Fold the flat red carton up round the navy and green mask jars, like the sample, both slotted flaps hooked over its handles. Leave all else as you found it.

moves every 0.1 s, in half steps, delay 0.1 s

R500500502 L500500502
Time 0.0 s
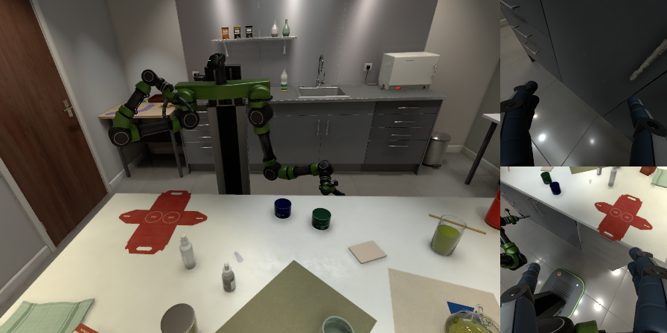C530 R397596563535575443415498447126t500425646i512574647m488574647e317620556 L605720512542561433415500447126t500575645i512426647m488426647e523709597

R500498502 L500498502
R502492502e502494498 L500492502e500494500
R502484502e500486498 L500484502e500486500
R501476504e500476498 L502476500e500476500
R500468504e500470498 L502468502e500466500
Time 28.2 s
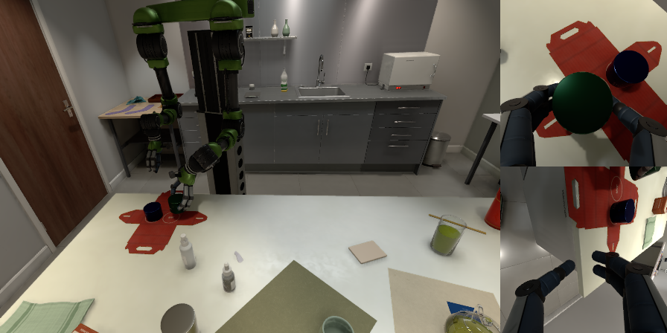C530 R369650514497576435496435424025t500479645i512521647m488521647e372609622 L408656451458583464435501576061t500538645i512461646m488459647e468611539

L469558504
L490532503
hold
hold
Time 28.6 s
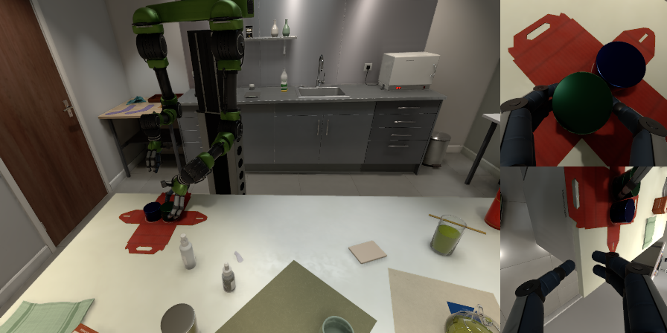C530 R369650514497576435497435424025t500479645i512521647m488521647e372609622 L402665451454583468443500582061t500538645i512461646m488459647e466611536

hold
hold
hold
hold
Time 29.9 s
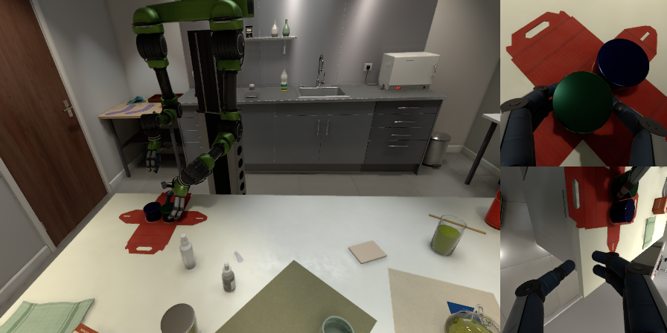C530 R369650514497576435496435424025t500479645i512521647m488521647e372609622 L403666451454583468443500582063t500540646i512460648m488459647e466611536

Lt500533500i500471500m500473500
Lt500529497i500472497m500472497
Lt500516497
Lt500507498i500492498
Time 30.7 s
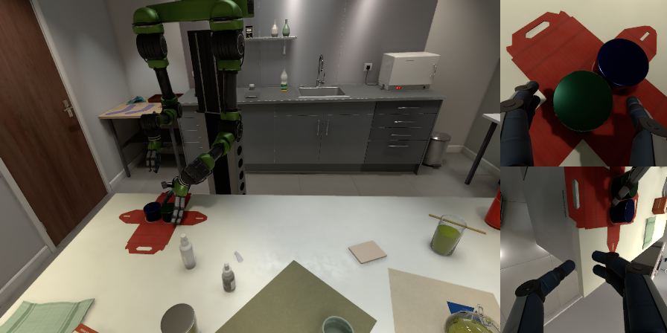C530 R369650514497576435496435424025t500479645i512521647m488521647e372609622 L403665452454583468443500582121t500570646i512432647m488432647e467611537

R525506493498500502500 L534420514470516496500t500490499i500510499m500511499
R527508493 L523430495442534493500t500490499i500510499m500511499
R527508493 L509442475421550488500t500489500i500511500m500511500
R525508493498500500500 L503450462411558483500t500488500i500512500m500513500
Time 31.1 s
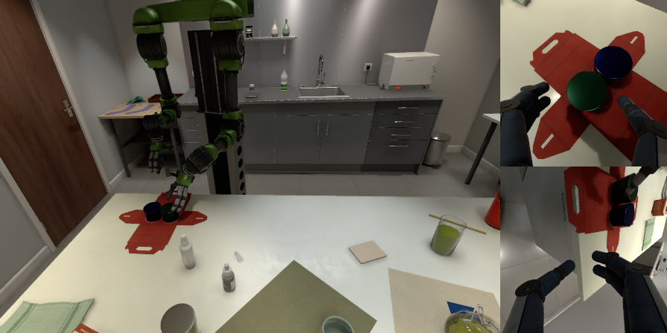C530 R373651513497576435497435424025t500479645i512521647m488521647e370609621 L408653452451575455455522587093t500556645i512446646m488447646e469612543

R525508491 L496458453412564479500t500488499i500512498m500513496
R527508491 L492466449414570477500t500489494i500512493m500512491
R527508493498500500500 L487476444419574474500t500488489i500513487m500514485
R527508493 L483486441423576470500t500487485i500512486m500511488
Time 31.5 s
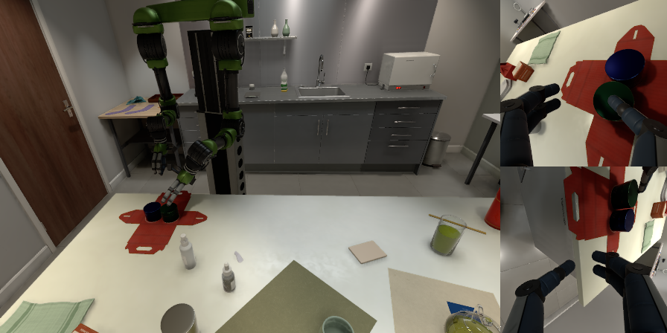C530 R377653511497575434497434425025t500479645i512521647m488521647e369609620 L406647443439556444491565575061t500541640i512462640m488464638e469612543

R527508493 L479496441427578469500t500488489i500511491m500511493
R527508493498500500500 L475502440430582465500t500489494i500510496m500510498
R527508491 L473506440434584462500t500490498i500509499m500513499
R525508491498500500500 L473508438437586460500t500487500i500512500m500507500
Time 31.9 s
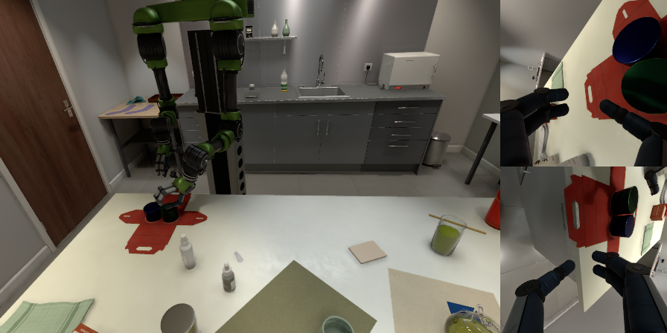C530 R381654510496575434497433425025t500479645i512521647m488521647e368610618 L402647433425547454531587539033t500527630i512475631m488477631e466610534

R525510491 L471508438441586456500t500495500i500505500m500505500
R525510493498500500500 L471508438445586455500t500495500i500505500m500504500
R525512493 L471506438447588453500t500498499i500502499m500503499
R523512491498500500500 L471506438450588451500t500493497i500505498m500505498
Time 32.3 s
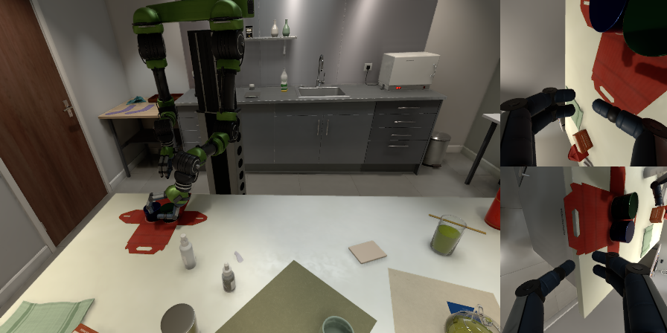C530 R385656508496574433497433426025t500479645i512521647m488521647e367610616 L397648423420555476558581489019t500519629i512482631m488483631e460607520

R521514491 L469506440452588448500t500498499i500502499m500502499
R519518490498500500500 L469506440454588446500t500495497i500505498m500504498
R513520490 L469510440459588444500t500502502i500500501m500499501
R507522489498500500500 L469516444459588442500t500502502i500499501
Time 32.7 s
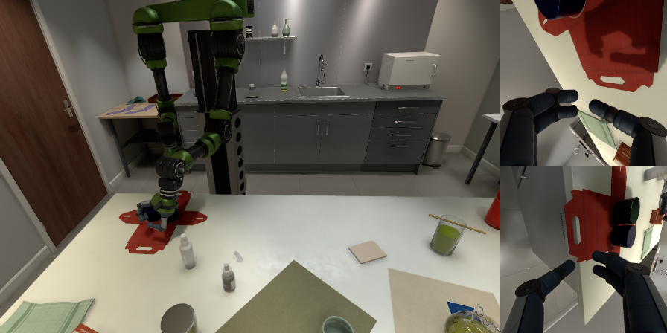C530 R388659506496573432497432427025t500479645i512521647m488521647e367610614 L392650413431573497560554441011t500515627i512486629m488486629e453599506

R503524490 L472526450461588441500
R501524490498500500500 L475536461461586439500
L481548473464586437500
R500508498 L485556488466586435500
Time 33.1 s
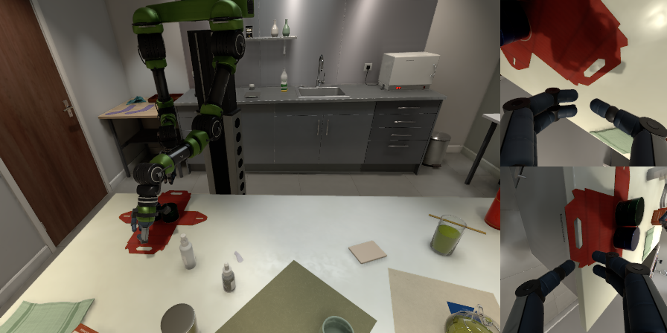C530 R389663504496573432496432427025t500479645i512521647m488521647e367611613 L388658406465593506530518406015t500517630i512484630m488485630e443590495

L490560497466584433500
L494560503468580435500
L496548503475558455500
L498532504487534474500
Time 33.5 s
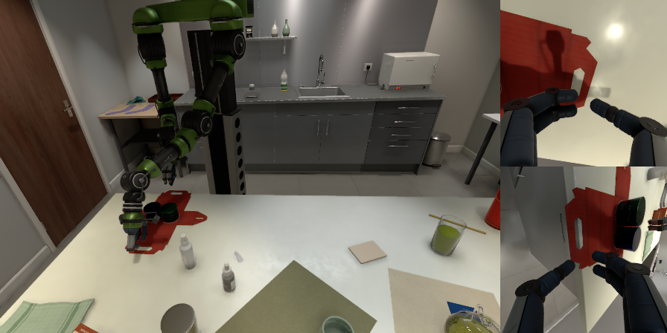C530 R389663504496573432496431427025t500479645i512521647m488521647e367611613 L388666406495600500495499400015t500517630i512484630m488485630e435584493

L500514502
hold
hold
hold
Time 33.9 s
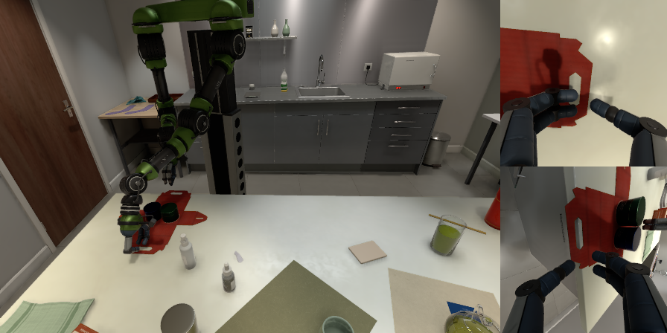C530 R389663504496573432496431427025t500479645i512521647m488521647e367611613 L388669405500600497489497401015t500517630i512484630m488485630e434583493

hold
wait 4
L503510504
L505520505
L504528502
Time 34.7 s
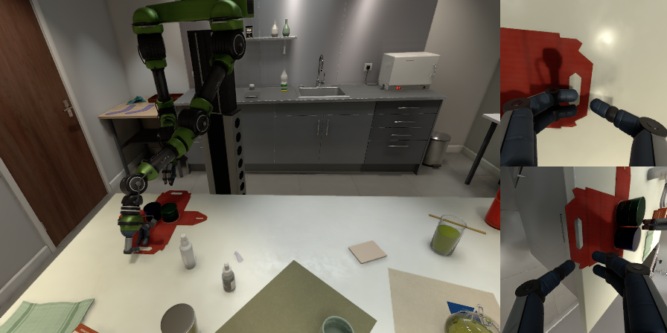C530 R389663504496573432496431427025t500479645i512521647m488521647e367611613 L388670406500600498489498401015t500517630i512484630m488485630e434583492

L502524500
L502520502
L501514504
L503510504
